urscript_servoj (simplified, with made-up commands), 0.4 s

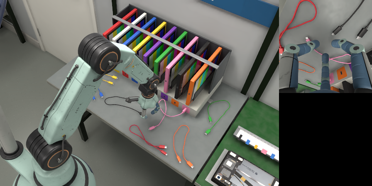R joints 10 31 111 3 30 -27, 442 -81 68, 1 0 -100, 97 24 1, 32, tips 0 -24 146, 21 12 147, -21 12 146. Torso joints 281. Base. Camera -185 -526 1205, 48 38 -79, 61 -79 -1
servoj([0.1756, 0.5385, 1.9383, 0.0561, 0.5281, -0.4682])
rq_move(197)
set_thumb([0.000, -0.024, 0.146])
set_index([0.021, 0.012, 0.147])
set_middle([-0.021, 0.012, 0.146])
set_torso([0.281])
set_base([0.000, 0.000, 0.0000])

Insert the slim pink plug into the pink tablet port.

servoj([0.2253, 0.5249, 1.9678, 0.0690, 0.5122, -0.2403])
rq_move(198)
set_thumb([0.000, -0.023, 0.146])
set_middle([-0.022, 0.012, 0.146])
set_base([0.000, 0.000, 0.0001])
